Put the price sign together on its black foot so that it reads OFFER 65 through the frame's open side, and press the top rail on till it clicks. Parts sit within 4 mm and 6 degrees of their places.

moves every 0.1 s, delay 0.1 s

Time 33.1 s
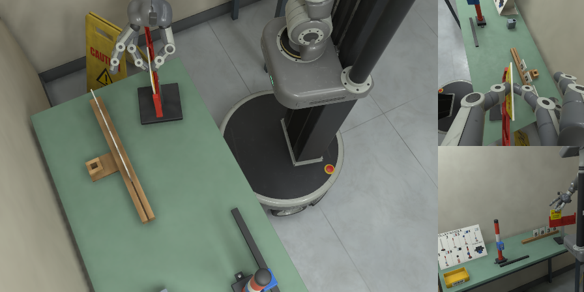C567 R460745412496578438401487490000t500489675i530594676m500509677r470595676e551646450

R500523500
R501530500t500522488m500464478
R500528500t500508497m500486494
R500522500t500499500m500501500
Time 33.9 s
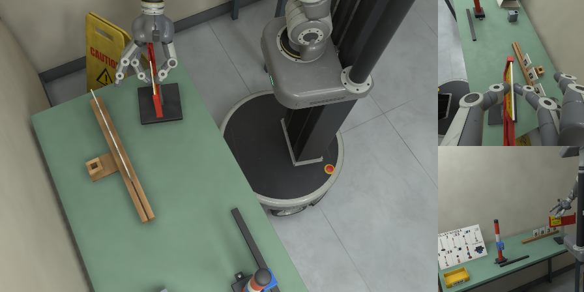C567 R460760412496578437401487490003t500486675i530594676m500513678r470595676e542647450

Ri500517491r500520489
Ri500521488r500520488
Rt500497501i500515490r500516489
R500498500i500512491r500511491
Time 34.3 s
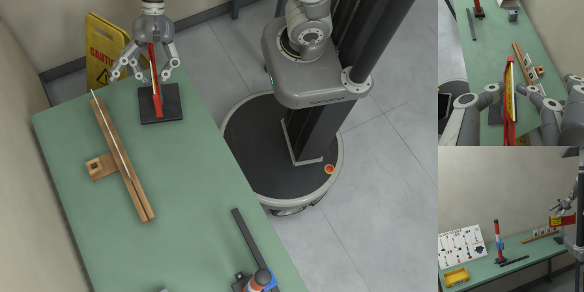C567 R461760412496578438401487490020t500477675i530615665m500521678r470617664e543647450

R499493500i500509493
R498485500r500504496
R495475498i500504497
R489472494499499500500m500499500
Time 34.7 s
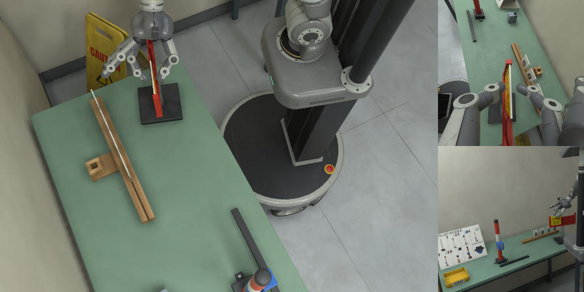C567 R459754412495578438401486490021t500477676i530624657m500521678r470624658e546647450

R475482485499497500500
R464496476500495499500
R462511469500494499500
R467521465500494499500
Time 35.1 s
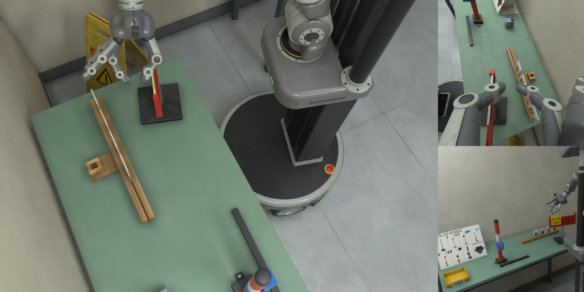C567 R446751402501578437402488483020t500477676i530625657m500520678r470624657e533651448

R474527462500494500500
R480532461500494500500
R486535461500494500500
R490537462500494500500
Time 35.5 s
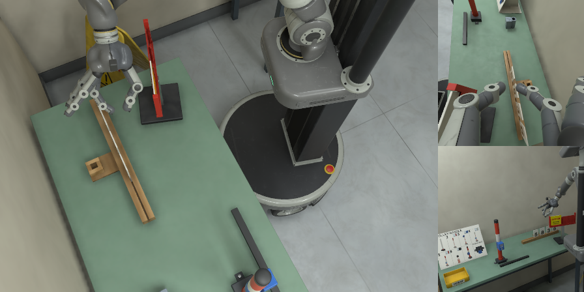C567 R437764386509578438404490473020t500477676i530625657m500520678r470624657e515660442

R495539463500493501500
R498542466500494501500e475524481
R501542470499495500500e477523482
R503540475499496500500
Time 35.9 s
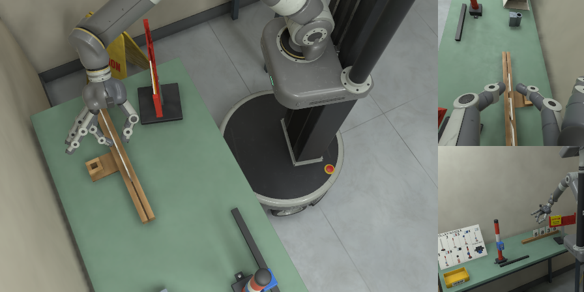C567 R435780372515578440407490464020t500477676i530625657m500520678r470624657e505669436

R503535485500498501500
R503528492
R502518497
R501511500
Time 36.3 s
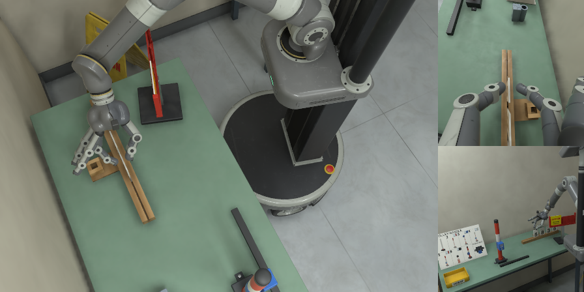C567 R436794365517578440408490462020t500477676i530625657m500520678r470624657e497677431

R500506501
hold
hold
R500508501t500502500m500499500
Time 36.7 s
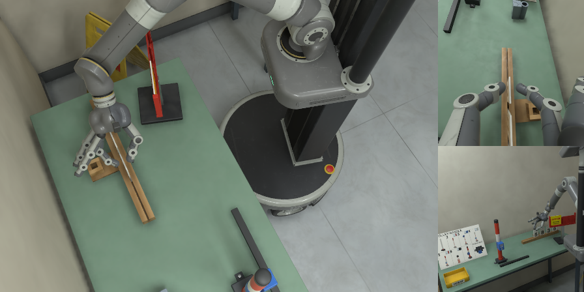C567 R436796365516578440408490462020t500477676i530625657m500520678r470624657e496678431

R500516502t500505500m500495500
R500515501t500505500
R500508501t500505500m500495500
R500503500t500505500m500495500
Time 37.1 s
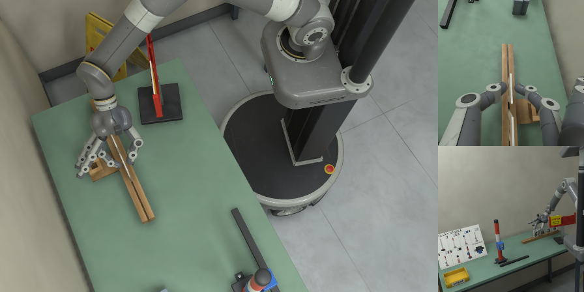C567 R436802366516578440408490462012t500481676i530625657m500516678r470624657e494681431

R500502500t500505500m500495500
Rt500505500m500495500
Rt500505500m500495500
Rt500505500m500495500
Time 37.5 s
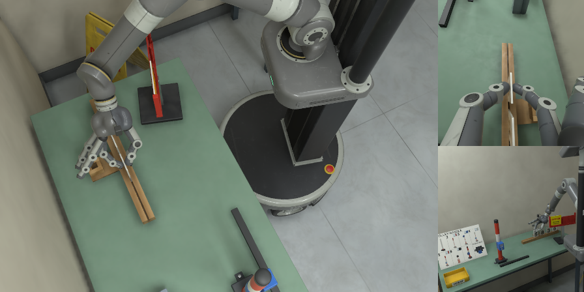C567 R436802366516578440408490462002t500486676i530625657m500511678r470624657e494681431

Rt500506497i500499501m500490495r500499501
R500499500t500517491i500496503m500472484r500496504
R500494500t500528483i500493506m500458471r500493506
R500486500t500530481i500492507m500456468r500492506
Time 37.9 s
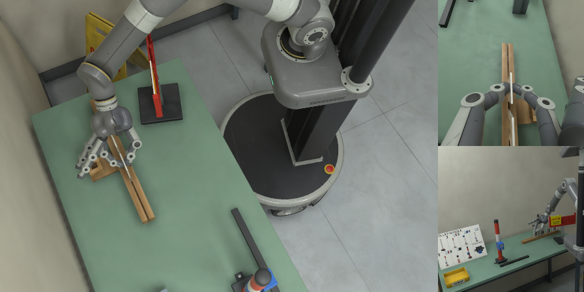C567 R436801366516578440408490462000t500489675i530621660m500509677r470621660e494681431

R501473500t500530482i500492506m500455468r500492506
R501460500i500492506r500492506
R501452502500501500500i500492506r500492505
R502448504i500492505r500492505
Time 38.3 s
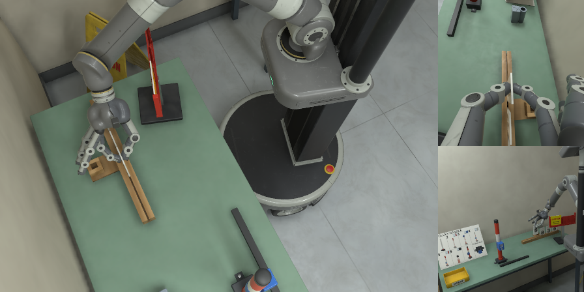C567 R437785366515578440408489463000t500489675i530612667m500509677r470611667e502672433

R505447506500502499500i500493505r500492505
R507447508500503499500i500497502r500492505
R509448512500503500500i500497502r500492505
R511449516500504500500i500501499r500491504
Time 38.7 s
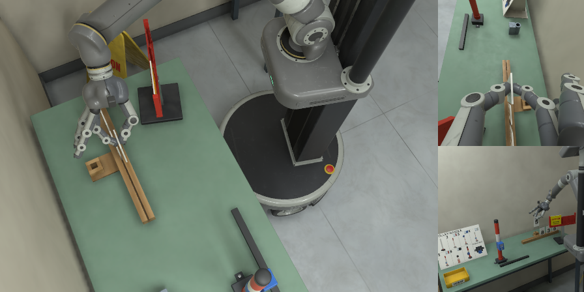C567 R439765369513578439406490466000t500489675i530607671m500509677r470603672e511664435

R513452520500504499500
R515455524500503499500
R516459530500503499500
R517463535500504499500
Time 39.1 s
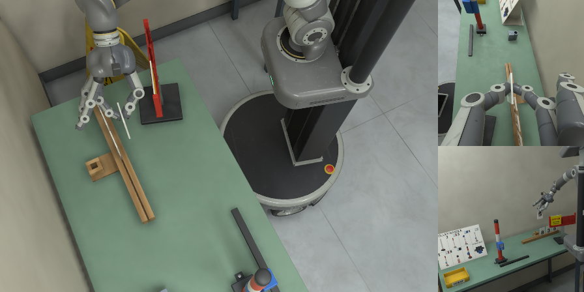C567 R445744379509578438404489472000t500489675i530603674m500509677r470595676e526654441

R517468539500504499500
R516473543500503499500
R514478547500503499500
R513483550500503499500
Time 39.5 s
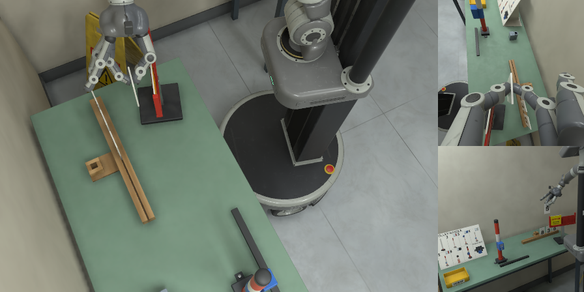C567 R452730397505578438403489479000t500489675i530603674m500509677r470595676e542648447

R510488551500503499500
R507493552500503499500
R504497554500504499500
R501499555501504499500
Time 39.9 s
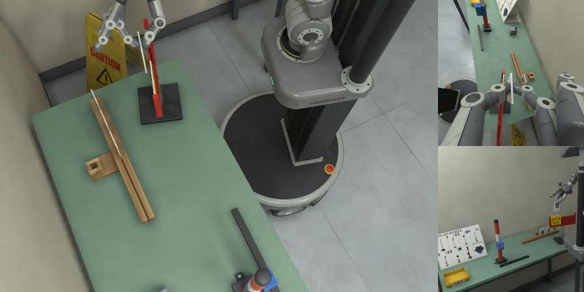C567 R456725419501578437402489485000t500489675i530603674m500509677r470595676e550646451

R498503555501503499500
R495507553500502499500
R492512547
R491516537
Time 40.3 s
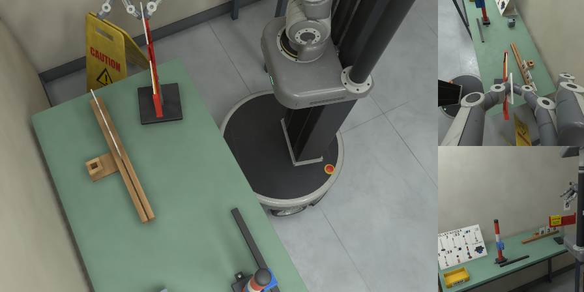C567 R455726443498578437401490490000t500489675i530603674m500509677r470595676e547646454

R494522521
R498525507501501500500
R500520501
R501512500
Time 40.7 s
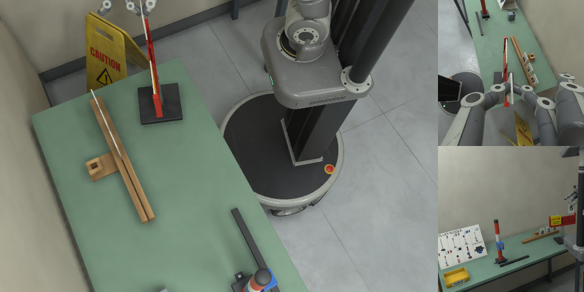C567 R453736451499578437401490490000t500489675i530603674m500509677r470595676e540649457

R500506500
R500503500
hold
hold
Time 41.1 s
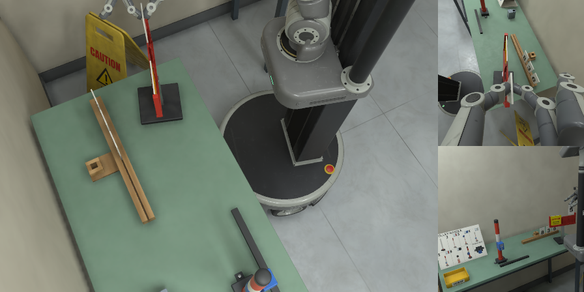C567 R453739451498578438401490490000t500489675i530603674m500509677r470595676e539649457

hold
R500501500
R501502502500500499500
R501503503
R501503502
R501504500
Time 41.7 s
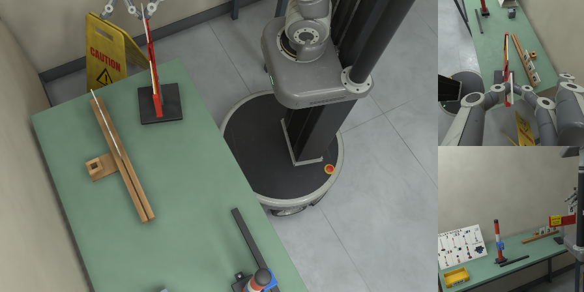C567 R453739452499578438401491490000t500489675i530603674m500509677r470595676e538649457

R500504499
R499504500
R498503500
R499503500
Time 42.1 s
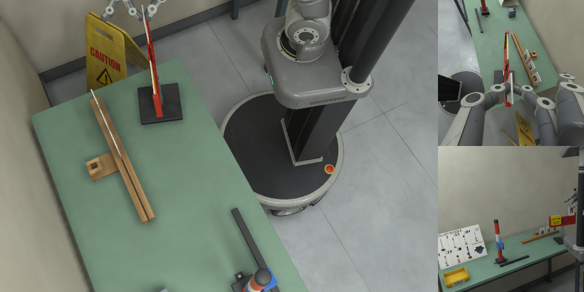C567 R453741452499578438401491490000t500489675i530603674m500509677r470595676e537649457

R500504500
R500505500
R500505500
R501504500
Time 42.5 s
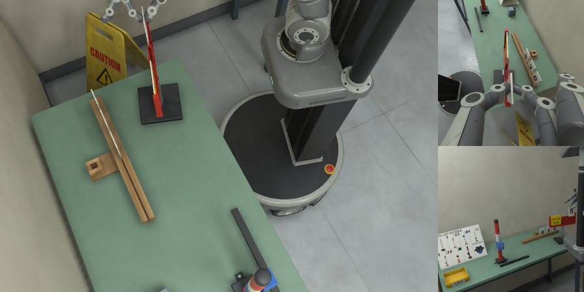C567 R453743452499578438401491490000t500489675i530603674m500509677r470595676e536650458

hold
R500500500
hold
hold
R500506500
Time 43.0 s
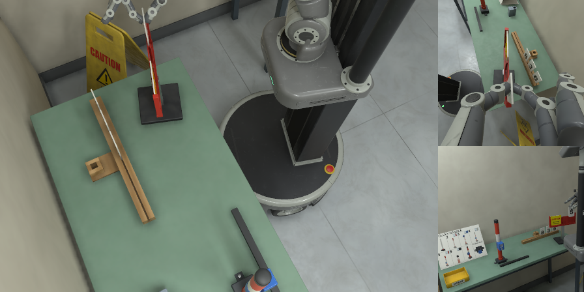C567 R453744452499578438401491490000t500489675i530603674m500509677r470595676e536650458

R501514500
R500523500
R500529500t500522488i500504498m500464478r500499501
R500528500t500508496i500501499m500487494r500499500e487506499
